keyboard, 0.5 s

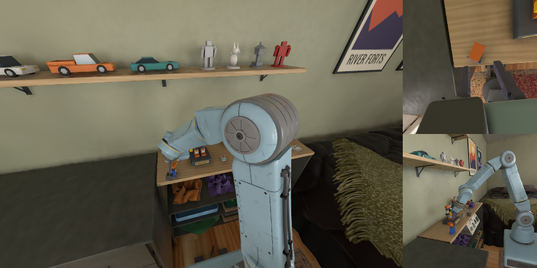R -147 458 466, -23 87 44, 94 8 32, 40. Base. Camera 586, 0 55 84, 100 0 0

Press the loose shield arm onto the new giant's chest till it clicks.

> a16 r3 w4 k1 e19 l3
